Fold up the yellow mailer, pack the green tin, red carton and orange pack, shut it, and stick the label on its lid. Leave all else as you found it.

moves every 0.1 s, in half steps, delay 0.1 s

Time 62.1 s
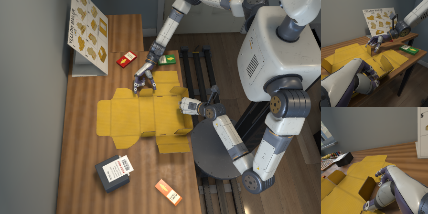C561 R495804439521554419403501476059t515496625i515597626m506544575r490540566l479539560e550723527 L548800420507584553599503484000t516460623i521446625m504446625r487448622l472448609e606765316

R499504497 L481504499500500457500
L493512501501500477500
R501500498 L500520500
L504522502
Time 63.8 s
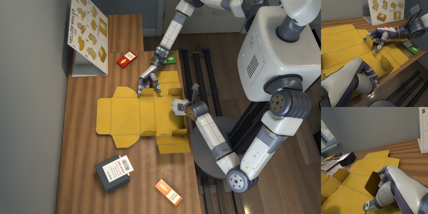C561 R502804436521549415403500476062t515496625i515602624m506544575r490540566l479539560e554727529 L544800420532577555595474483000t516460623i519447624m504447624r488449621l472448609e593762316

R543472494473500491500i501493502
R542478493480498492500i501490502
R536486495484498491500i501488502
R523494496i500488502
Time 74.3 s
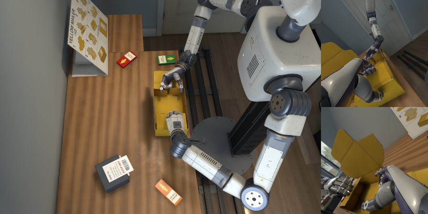C561 R529795433505513401400500495059t520497624i517597626m506544572r491541564l479539558e574737536 L534793386498594534505534406061t515491624i521415625m504415625r487416622l473413610e598750299

Lt500497500i500503500m501502501r500502500l500501500
Rt495500500 L499510502483500500500t500489500i500512500m500512500r500511500l500511500
L500520504460500497500t500489500m500512500
L498524504454500496500t500501500i500505500r500505500l500509499
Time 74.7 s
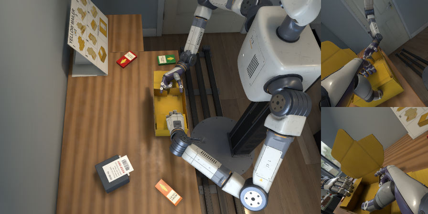C561 R529795433505513401400500495059t520496624i517597626m506544572r491541564l479539558e574737536 L534794385498596527505527404051t515486624i521422625m504419626r487422622l473419610e597750299

Rm500500501 L498524499460500497500i500503500r500503500l500502499
Rr500500501 L500526496472500500500t501491498i500504499m500502499r500504500l500503500
L499530493481500499500t501490499l500503500
L499536493487500499500t500492500i500502500
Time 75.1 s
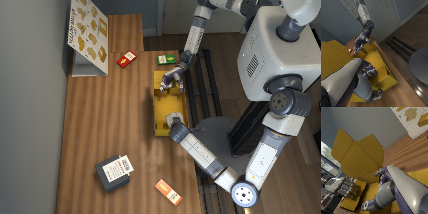C561 R529795433505513401400500495060t520496624i517597626m506544573r491541564l479539558e574737536 L534799384500600502506502400041t515482624i521428625m504426625r487428622l473425609e590749301

L498540495492500499500t500496500i500503500m500502500r500503500l500504500
L500534496t500497500i500503500r500503500
Rt495502500m500500499r499500499 Lt500497499i500504500m500503500r500502499l500503500
Lt499503501i500497501m500500501r500496500l500495500
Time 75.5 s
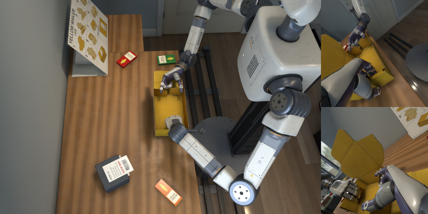C561 R528795433505513401400500495060t520496624i517597626m506544573r491541565l479539558e574737536 L534806383500600497506497400032t516476624i521430625m504427625r487431622l473430609e589750303

Lr500494500
Rt495501500 Li500496501
Lt500501500r500499500
hold
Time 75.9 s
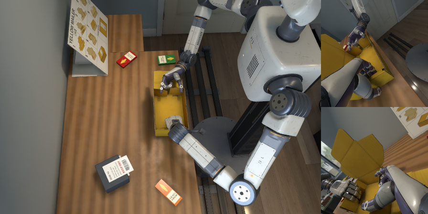C561 R529795433505513401400500495059t520497624i517597626m506544572r490540564l478539558e574737536 L534806383500600497506497400038t515479625i521426626m504427625r487426622l473425609e589751303

Rt495500500m500500501r500500501 L498502499499502497500t500494500i500506500r500505500l500504500
L497502492504508474500i500507499r500505500l500505500
L494502487510514448500i500502499r500505500
L493500486514514443500t500495500r500501500l500505500
